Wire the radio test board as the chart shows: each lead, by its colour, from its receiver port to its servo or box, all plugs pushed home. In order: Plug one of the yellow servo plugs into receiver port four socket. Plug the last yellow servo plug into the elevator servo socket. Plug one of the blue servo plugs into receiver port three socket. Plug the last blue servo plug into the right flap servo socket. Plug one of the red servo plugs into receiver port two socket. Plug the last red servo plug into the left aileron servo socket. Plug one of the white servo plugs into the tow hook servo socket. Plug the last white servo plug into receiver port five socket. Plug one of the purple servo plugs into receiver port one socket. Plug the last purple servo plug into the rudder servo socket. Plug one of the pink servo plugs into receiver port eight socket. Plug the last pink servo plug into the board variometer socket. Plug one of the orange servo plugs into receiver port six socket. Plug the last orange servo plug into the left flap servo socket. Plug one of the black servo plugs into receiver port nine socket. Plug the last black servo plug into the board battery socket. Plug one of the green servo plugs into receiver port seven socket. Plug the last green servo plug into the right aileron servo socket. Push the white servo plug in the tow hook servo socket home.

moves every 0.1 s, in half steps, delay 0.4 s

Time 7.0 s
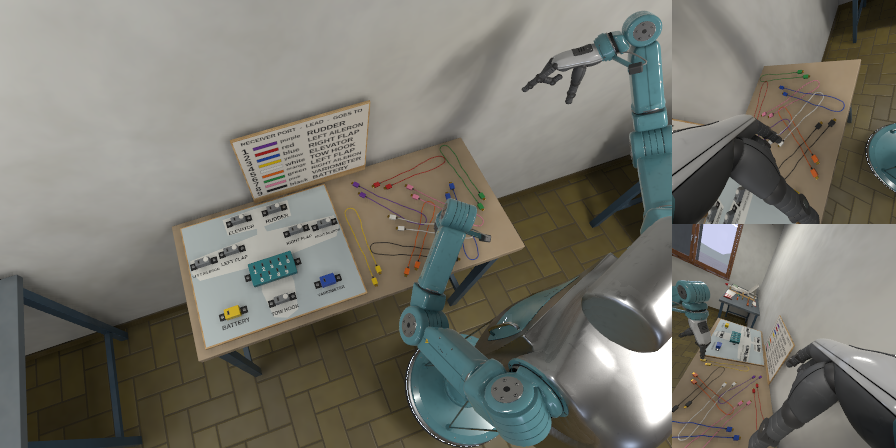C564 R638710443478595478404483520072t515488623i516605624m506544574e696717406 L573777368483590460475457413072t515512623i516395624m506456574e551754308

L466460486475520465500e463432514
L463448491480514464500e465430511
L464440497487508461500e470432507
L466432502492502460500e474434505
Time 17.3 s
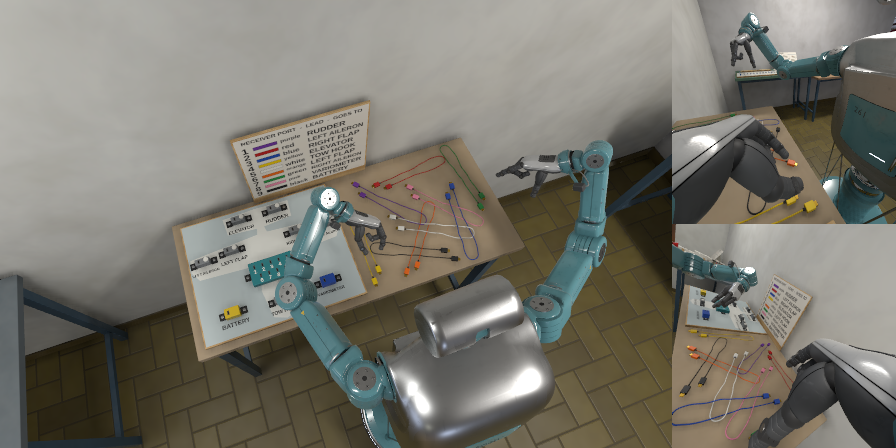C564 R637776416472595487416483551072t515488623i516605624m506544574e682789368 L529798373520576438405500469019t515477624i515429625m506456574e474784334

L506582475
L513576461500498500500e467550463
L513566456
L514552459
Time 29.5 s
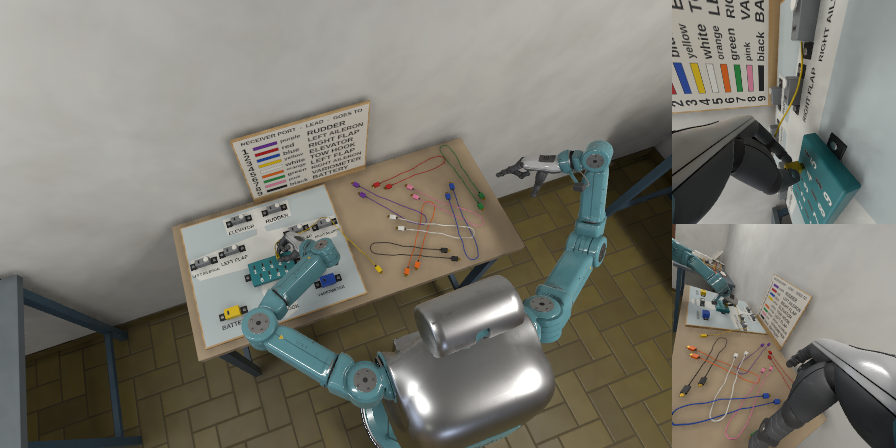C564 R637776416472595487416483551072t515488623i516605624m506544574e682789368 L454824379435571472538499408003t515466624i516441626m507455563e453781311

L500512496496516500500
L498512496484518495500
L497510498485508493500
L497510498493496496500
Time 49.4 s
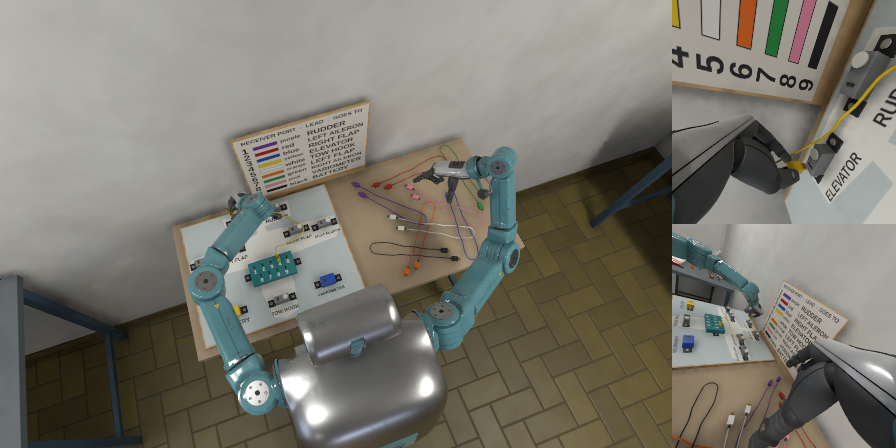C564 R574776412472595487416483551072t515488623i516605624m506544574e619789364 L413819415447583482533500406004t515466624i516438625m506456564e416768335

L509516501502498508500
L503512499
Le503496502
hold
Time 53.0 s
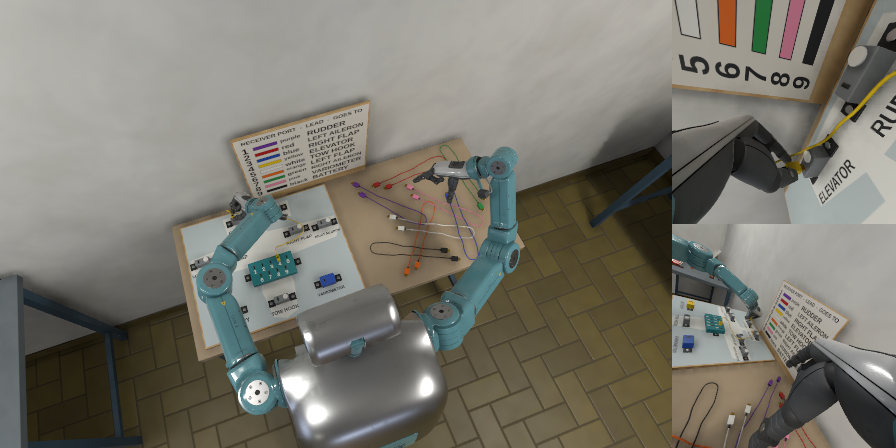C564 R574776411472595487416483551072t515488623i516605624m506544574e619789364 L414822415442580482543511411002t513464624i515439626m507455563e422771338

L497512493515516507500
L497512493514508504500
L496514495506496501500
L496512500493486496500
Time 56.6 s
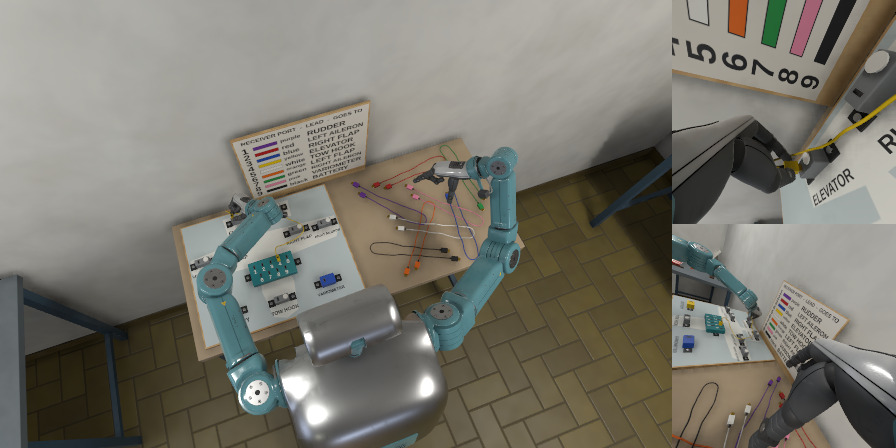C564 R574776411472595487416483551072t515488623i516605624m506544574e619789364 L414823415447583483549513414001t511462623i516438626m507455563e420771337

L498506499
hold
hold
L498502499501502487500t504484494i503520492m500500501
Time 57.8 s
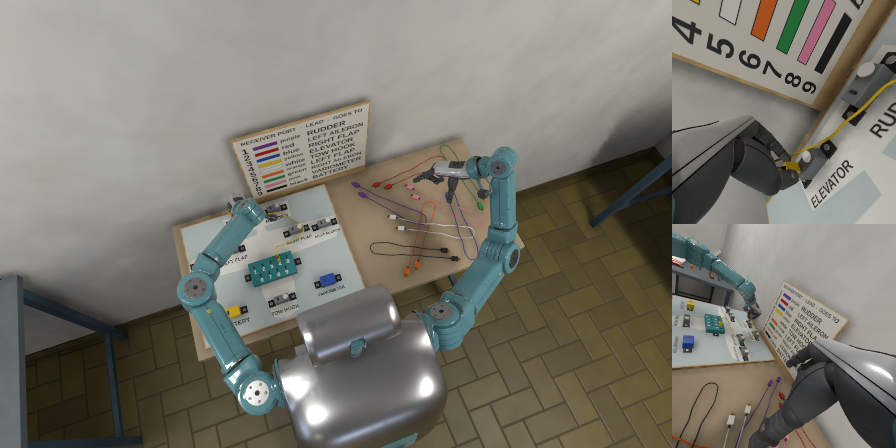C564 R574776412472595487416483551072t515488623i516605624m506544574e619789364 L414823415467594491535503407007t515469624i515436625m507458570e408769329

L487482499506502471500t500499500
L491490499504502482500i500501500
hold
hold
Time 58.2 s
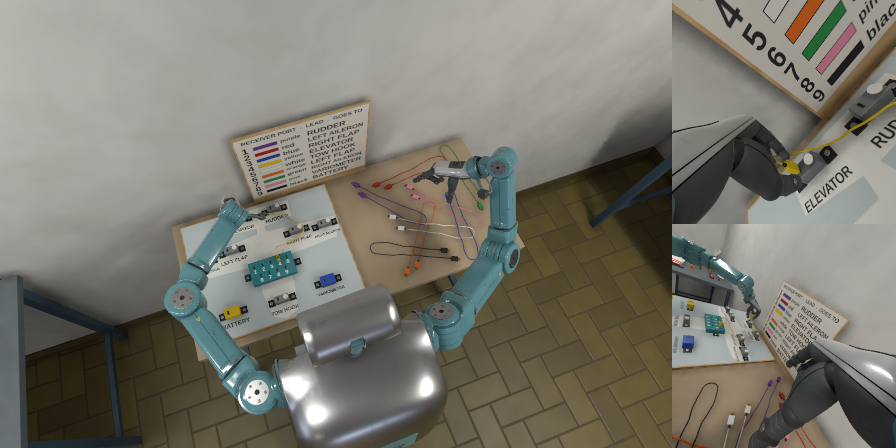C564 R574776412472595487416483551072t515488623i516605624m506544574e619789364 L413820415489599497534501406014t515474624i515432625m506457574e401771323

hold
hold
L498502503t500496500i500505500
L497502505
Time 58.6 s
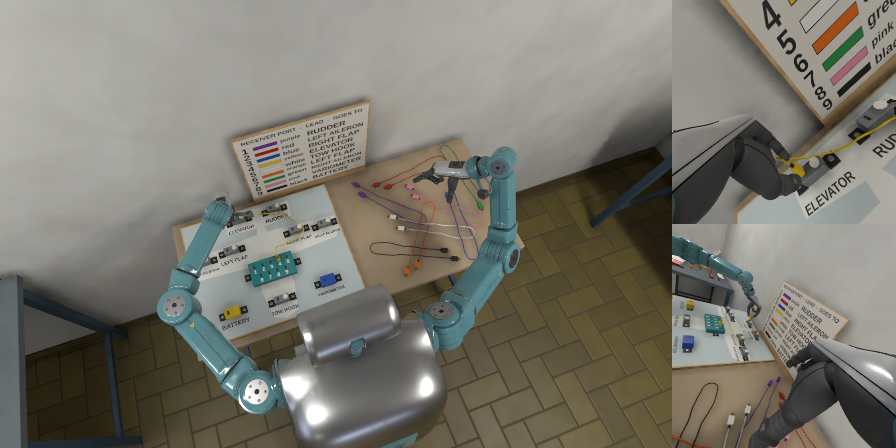C564 R574776412472595487416483551072t515488623i516605624m506544574e619789364 L412819415500600500533500405013t515473624i515433625m506457574e400771321

L499502506t500496500i500505500
Lt500496500i500505500
L500500500t500496500i500505500
Lt500496500
L498502499t500498499i500504499
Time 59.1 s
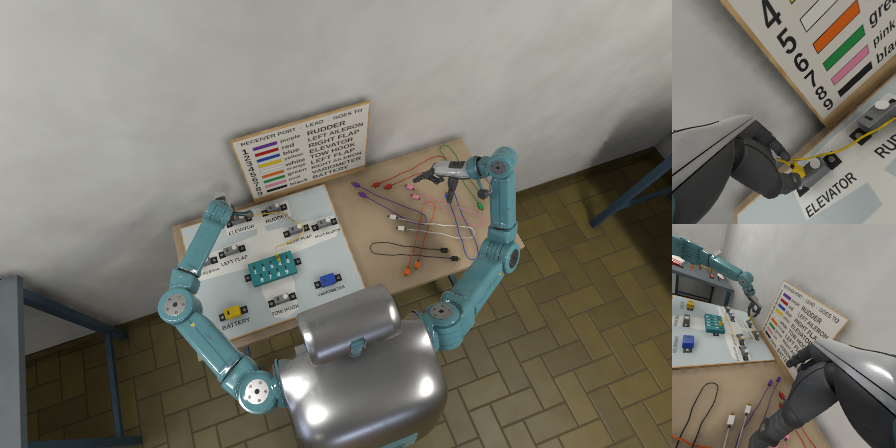C564 R574776412472595487416483551072t515488623i516605624m506544574e619789364 L411819416500600499533500405008t515470624i516437626m506457574e400771322

L498506499t501488496i502513495m500500498
L501508498t500499500i500502500m500500501
L502506497t500492498i501508498m500500499
L503510495498500499500t502485495i503514494m500500497
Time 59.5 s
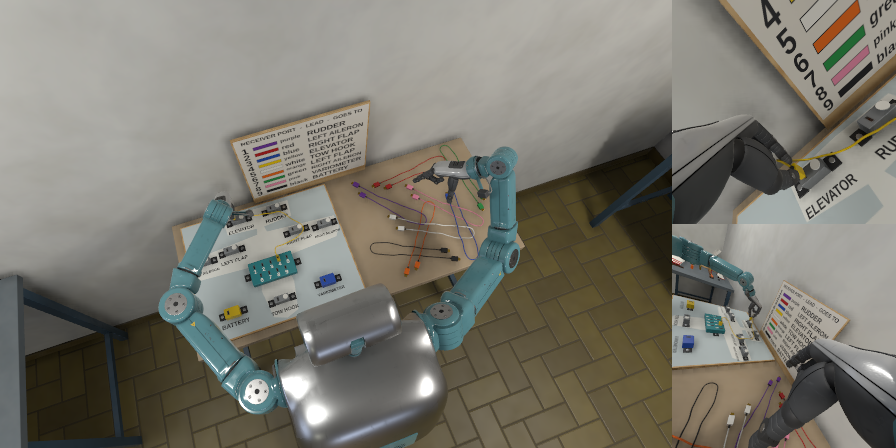C564 R574776412472595487416483551072t515488623i516605624m506544574e619789364 L411819416500600500533500405001t515465624i516442626m506457574e400772322

L501514494497500498500t502482493i503518492
L501518494500500500500t501486495i502514494
L503522492503500502500t500491497i500510496m501500497
L503526495497500501500t499494498i498507497m501500497
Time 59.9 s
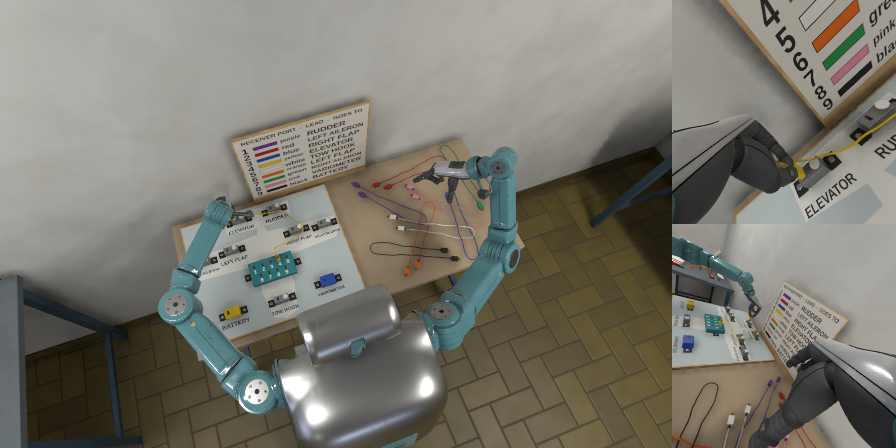C564 R574776411472595487416483551072t515488623i516605624m506544574e619789364 L412819415500600500533500405000t515462623i516446625m506457573e400772322

L498530496491500499500t500496499i500505498
Lt500498500i500503499m500500497
L497530493497500501500t500499500i500503499m500499498
L497526493e497502498
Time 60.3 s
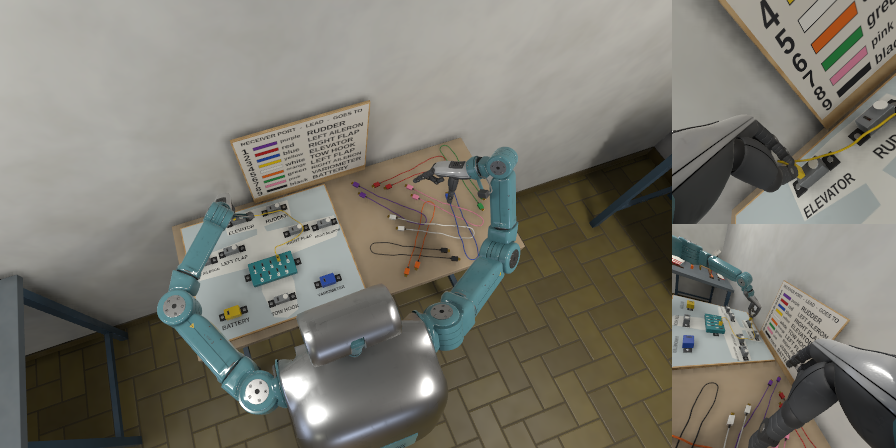C564 R574776411472595487416483551072t515488623i516605624m506544574e619789364 L412819415500600502532502405000t516461623i517446625m506457570e399772321

L496520495
L497516498m500500501
L497512498
hold
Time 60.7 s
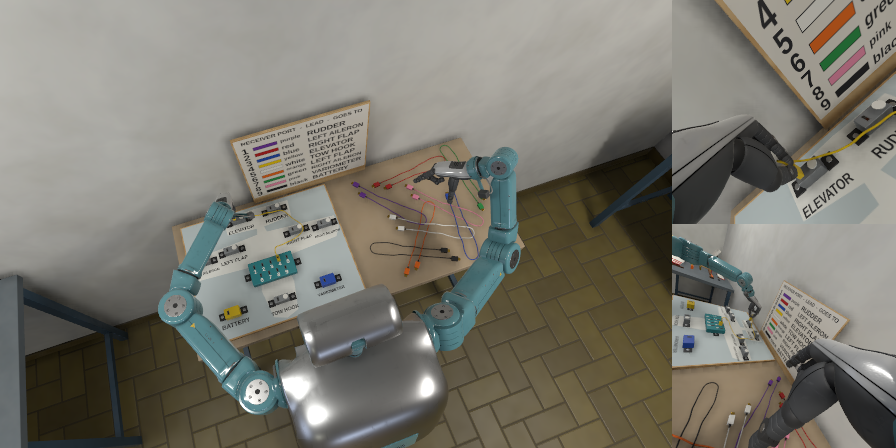C564 R574776411472595487416483551072t515488623i516605624m506544574e619789364 L412820415500600502532502405000t515461623i517446625m507456566e399772321

L499512497
hold
hold
L499516497494500499500
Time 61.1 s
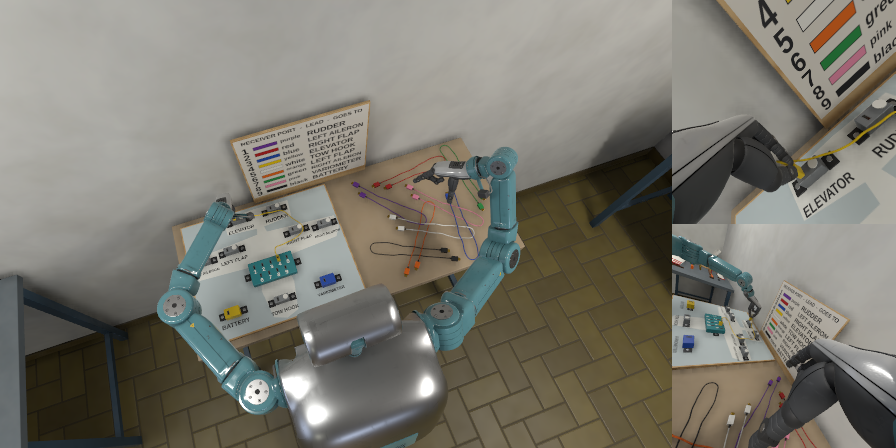C564 R574776411472595487416483551072t515488623i516605624m506544574e619789364 L412820415500600501532501405000t515461623i517446625m507456566e399771321

L499520497492500497500
L499524494500498500500i500503500
L501528491505498503500t500499500m500500501
L499532494497500501500
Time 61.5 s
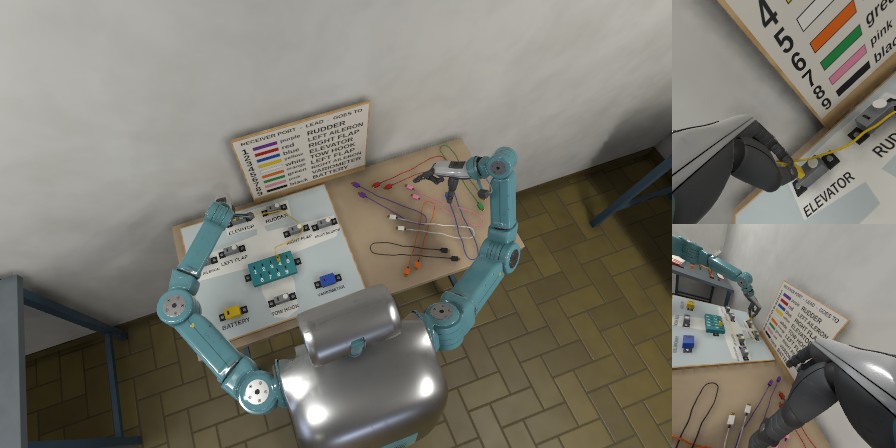C564 R574776411472595487416483551072t515488623i516605624m506544574e619789364 L412820415500600501532501405000t515461623i517446625m507456567e399771321

L497536498488500497500i500501500
L498534496494500499500t500499500m500500501
L501530491503500502500m500500502
L501530491501500503500t500499500m500500503
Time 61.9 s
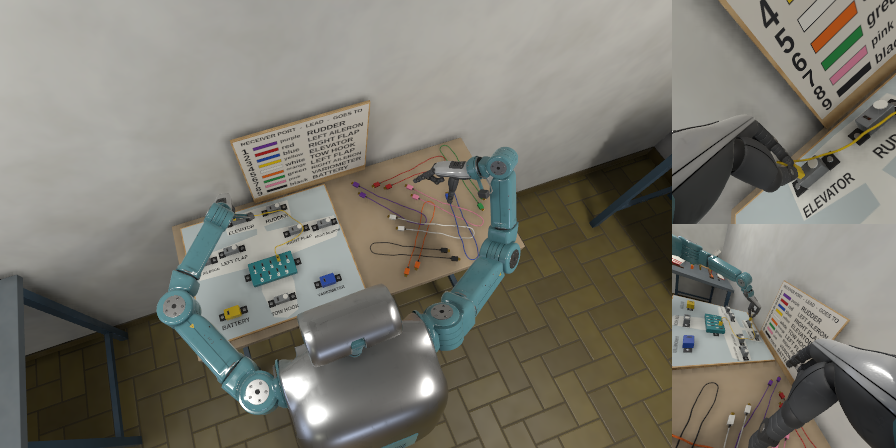C564 R574776411472595487416483551072t515488623i516605624m506544574e619789364 L412820415499600503533503406000t515462624i517447625m507456567e399772321

L499528494493500500500
L499522497i500501500m500500502
L498516499
L498510499m500500502
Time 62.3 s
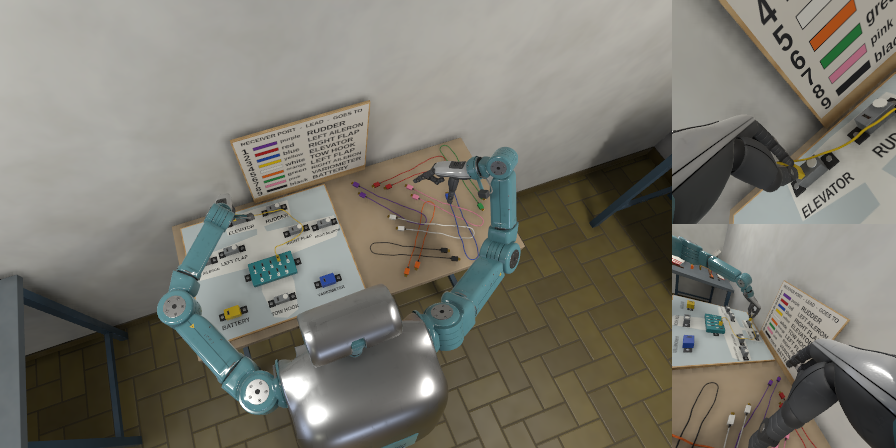C564 R574776411472595487416483551072t515488623i516605624m506544574e619789364 L412821415499600504533504406000t515462624i517446625m507456569e398772320

L499506497
L499504497
hold
L498506499498500499500
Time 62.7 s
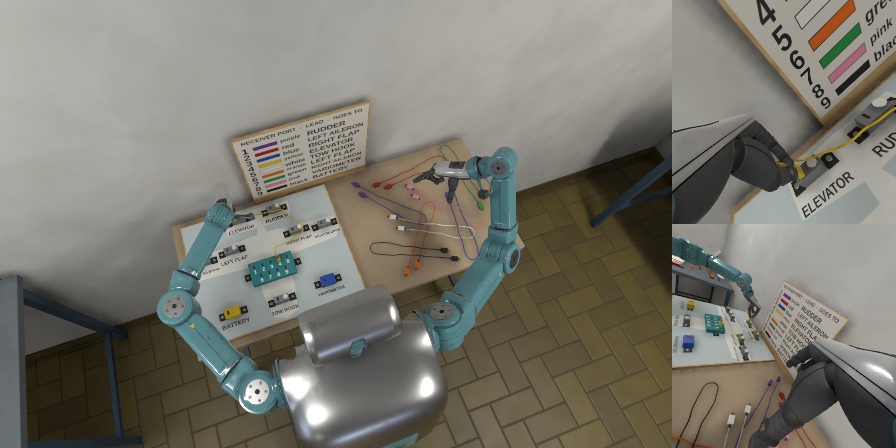C564 R574776411472595487416483551072t515488623i516605624m506544574e619789364 L412821415500600501532502405000t515463624i517447625m507456571e399772321

Li500501500
hold
R499500502498502499500t500503501i500493502
R501492503492512497500t500508501i500487501e509484496 L499502497t500502500i499497500m499500501
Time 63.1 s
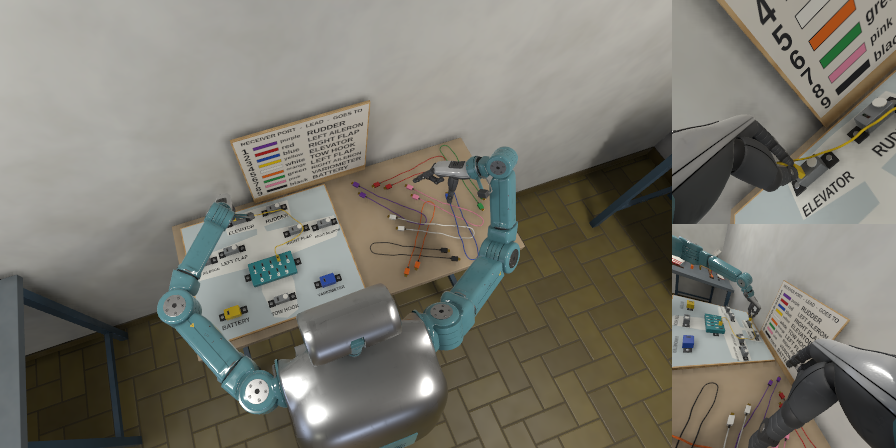C564 R574776412472595487416483551072t515488623i516605624m506544574e619789364 L412820415500600501532501405000t515463624i516446625m507456572e399772321

R501482506485524493500t500511501i500484501e516468493 L499500497t500508500i499491500
R501482506482532491500t500511501i500488500e516462493 L499496497t500511500i499487500m500500502
R502488508481532493500t500512500i500489500e513466494 L500490500i499487500
R504494512483532494500t500512500i500487500e507478497 L502480501i499492500
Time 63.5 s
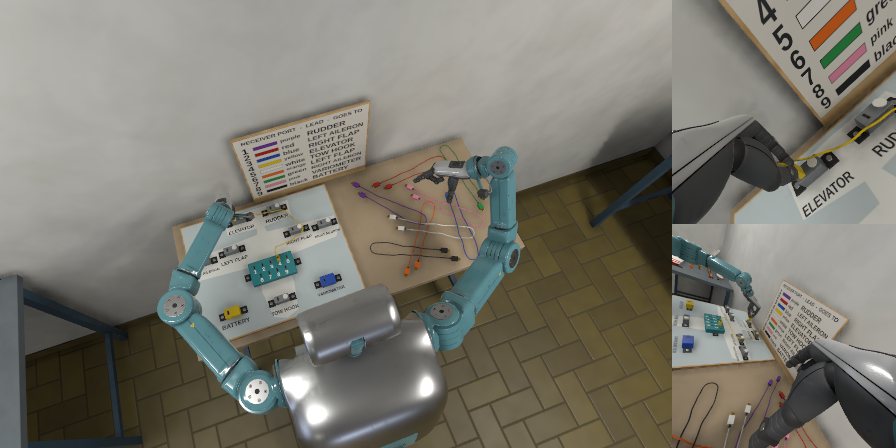C564 R574775412473595485417485554066t515491624i516599625m506544574e620788364 L412820415500600501532501405000t515463624i516446626m507456572e399772321

R505496515485534493500t500511500i500488500e507478497 L500468500
R504498512485534493500t500511500i500488500e509478494 L498448496i500498500e499470497
R505500510487534494500t500510500i500495500e505484496 L496432488i500499500e495464492
R506502513489534495500t500510500i500495500e500490500 L492422471502508497500i500501500e480466471
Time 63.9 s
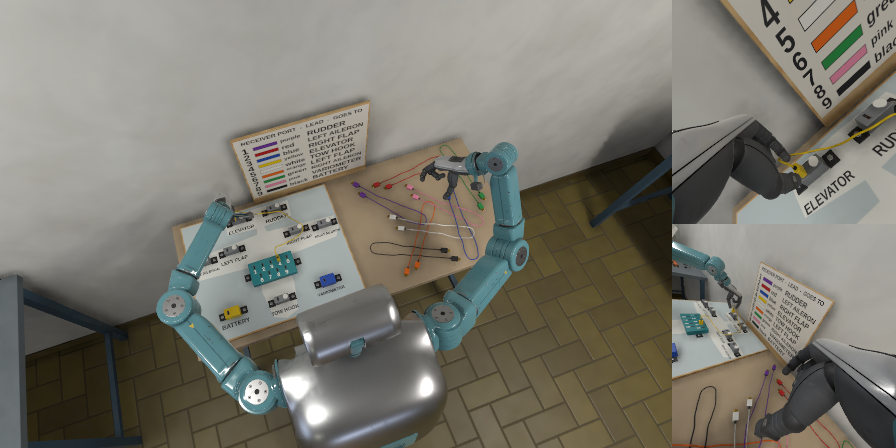C564 R574772413474594478432498573043t515505625i516583625m506544574e622781363 L412818415500600500533500405014t515473624i515433625m507456574e399771321

R507504516489534495500t500501500i500499500 L485422453504518493500i500501500
R505504515489534495500t501508499i501487498m500500499 L476430433506526490500
R505506515490536494500t500501500i499499500m500500501 L472442421505530489500
R507508516492536495500t500506499i500495499m500499500 L470456413506532487500
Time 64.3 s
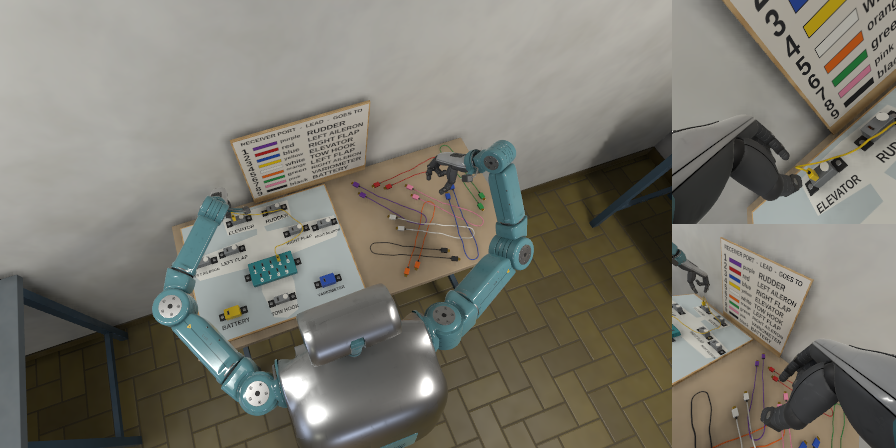C564 R575772416472593476450507586027t515516625i516573625m506544574e623778362 L411807413500600500532500405015t515474624i515432625m507456574e399766320

R507508516493536496500t499501500i499506501m500500501 L468466407507532488500
R507508516495536497500 L466474403507532488500
R507508516496536495500 L467480402506532487500
R508512517498536496500i500501500 L467482402506532487500
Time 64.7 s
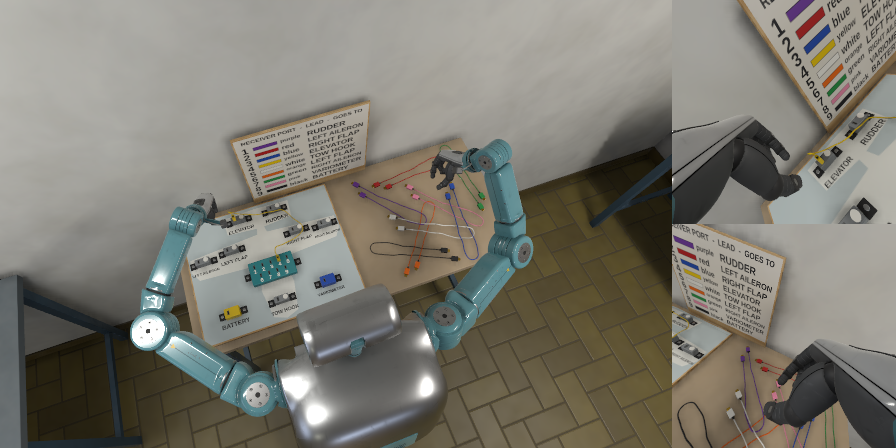C564 R577774420469592476478517596019t516521624i516567625m506543574e623776363 L405791396509599505510504401015t515474624i515432625m507456574e387763301

R508512517499536497500 L466482403506530487500
R510512518499538497500 L466480403506528487500
R508514517499538497500 L468478404505528489500
R507514519503536499500 L467472406504524490500
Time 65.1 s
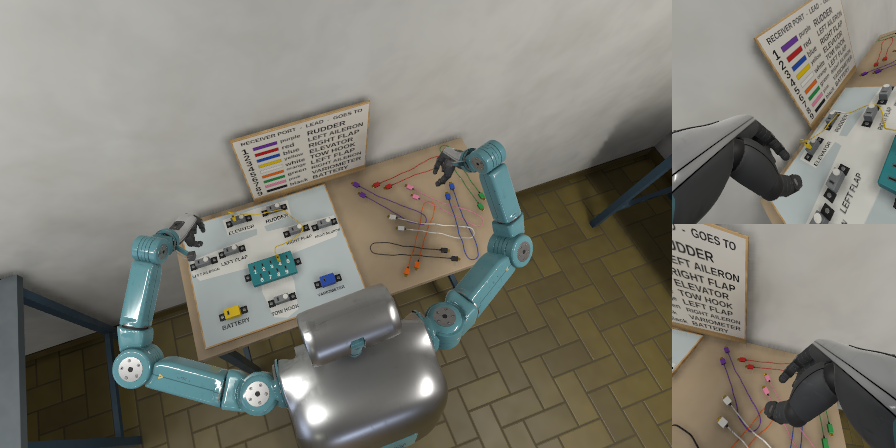C564 R578775423466592482505521598020t515522624i515571626m506544575e622776364 L398786375519598507487510401015t515474624i515432625m507456574e381767281

R509514520506536499500 L470470413503520492500
R509514520506536499500 L482480446501512494500
R507516519507536500500 L493494481
R509518520509536501500
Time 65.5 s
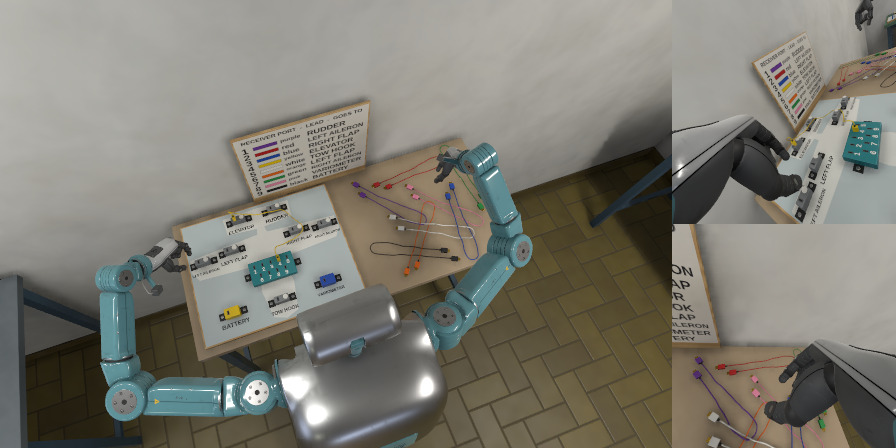C564 R580778427463593491529521593020t515522624i516570625m506544575e622776364 L392782357527596507471515406015t515474624i515432625m507456574e380769269

R511518521510536499500
R509518520512534500500
R508520521513534501500
R510520522515534502500
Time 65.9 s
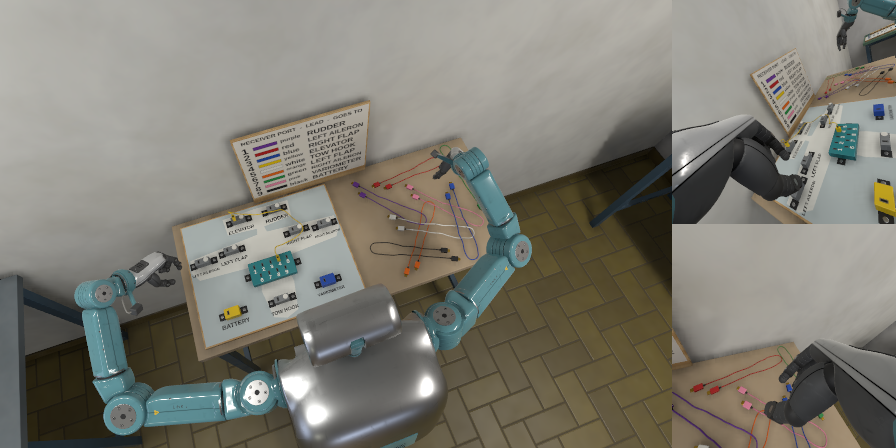C564 R582782432463593508556516581020t515522624i516570625m506544575e622778363 L389778348530595507465518408015t515474624i515432625m507456574e380769262

R510520522517532503500e506506494
R510520522520532503500e506506494
R510522522521532504500e502512497
R510524525521530504500e498518499
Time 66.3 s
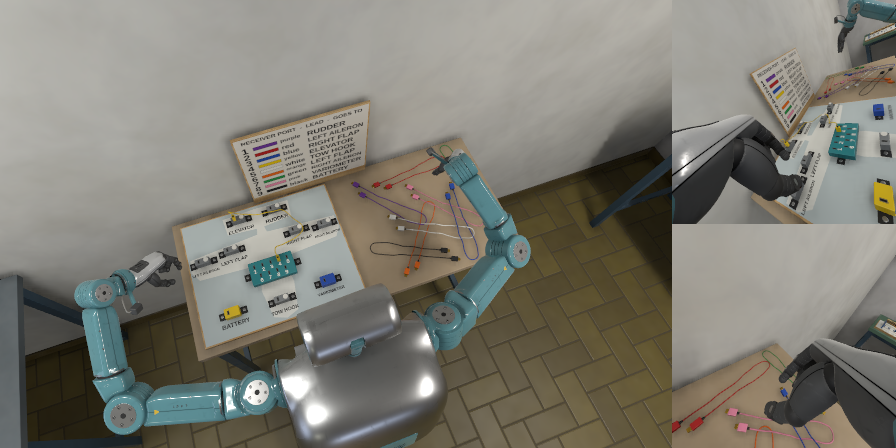C564 R584786438467591526575509565020t515522624i516570625m506544575e622781363 L389778348530595506465517408015t515474624i515432625m507456574e380769262

R510524525523528505500
R511526528525526506500
R511526528526526507500
R511526531526524507500
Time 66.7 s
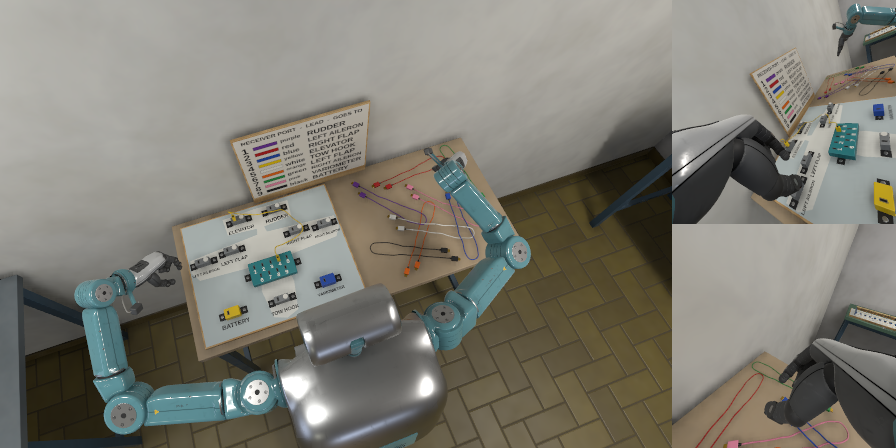C564 R587790443473584546588503547020t515522624i516570625m506544575e623783363 L389778348530595506465517408015t515474624i515432625m507456574e380769263

R512528533529522506500
R516530536531522507500
R516528536528518508500
R509516524518510504500
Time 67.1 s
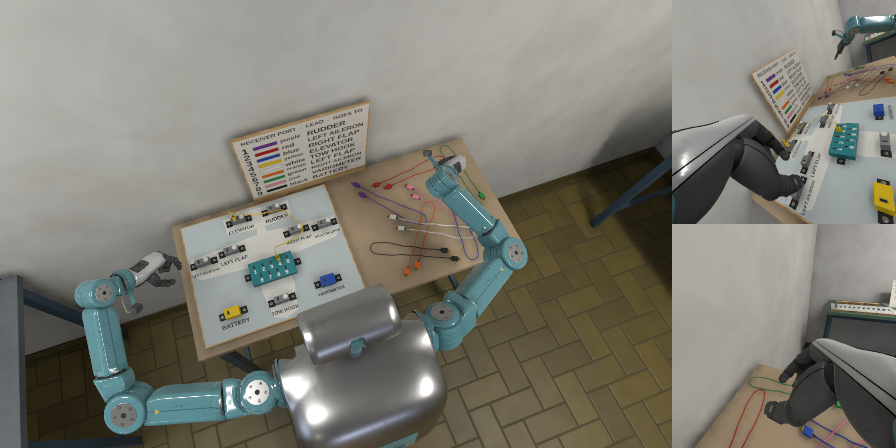C564 R590795450480573566596500530020t515522624i516570625m506544575e622788362 L389778348530595506465517408015t515474624i515432625m507456574e380769263

R504506509
hold
hold
B499500500
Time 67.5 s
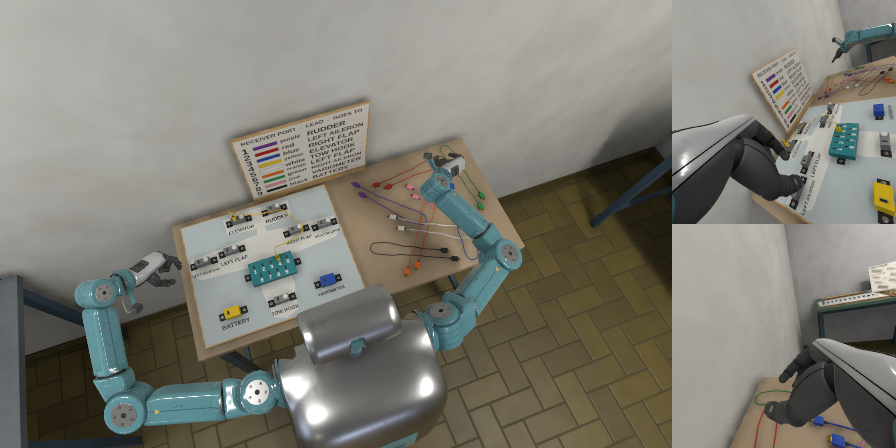C564 R593800458486558580598500517020t515522624i516570625m506544575e620793362 L389778348530595506465517408015t515474624i515432625m507456574e380769263

B491500500
B477501500
B462501500
B451501499
B447502499
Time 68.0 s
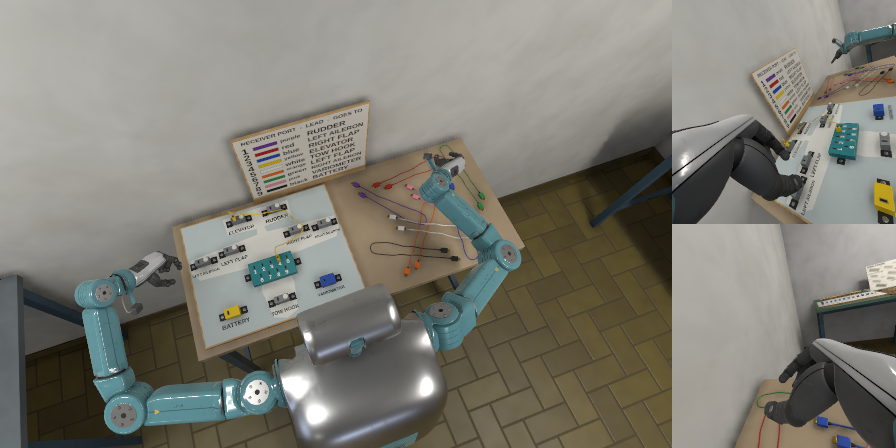C564 R593800458486558581599499517020t515522624i516570625m506544575e621793361 L389778348530595506465517408015t515474624i515432625m507456574e381769261

B450502500
B459501500
B472501500
B488501500
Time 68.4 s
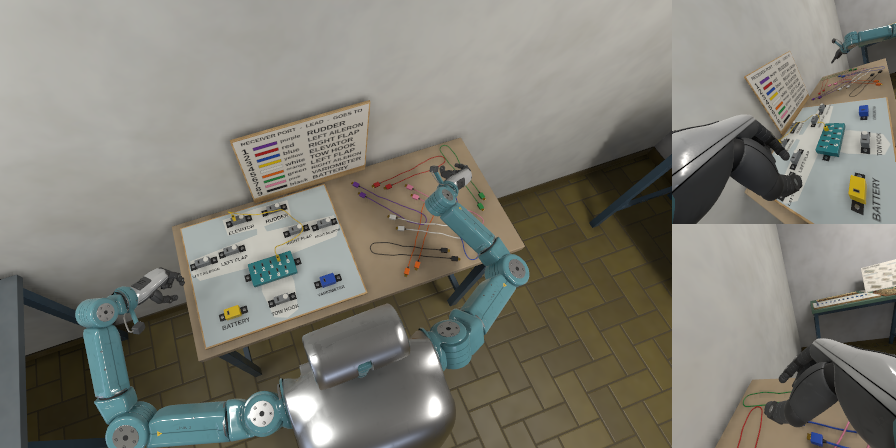C564 R599800440486558581599499517020t515522624i516570625m506544575e627793342 L395778331530595506465517408015t515474624i515432625m507456574e387769243

hold
hold
hold
hold
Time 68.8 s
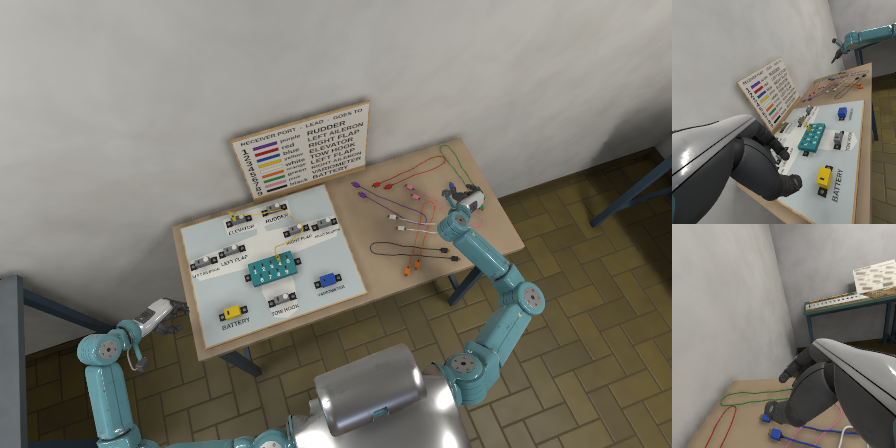C564 R604799424486557581599500517020t515522624i516570625m506544575e630793329 L400778314530595507465518408015t515474624i515432625m507456574e391769230

hold
hold
R500500500
hold
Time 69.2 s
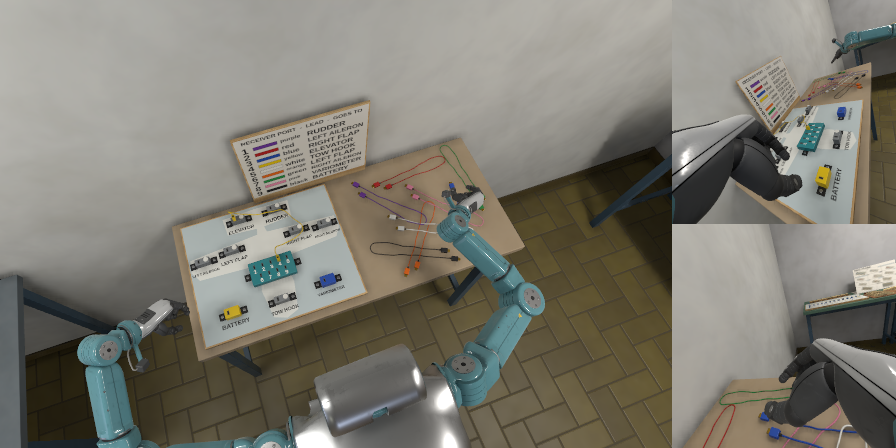C564 R603800425486558581599499517020t515522624i516570625m506544575e630793330 L399778316530595506465517408015t515474624i515432625m507456574e390769230

hold
hold
R497544501500502500500
R496590500
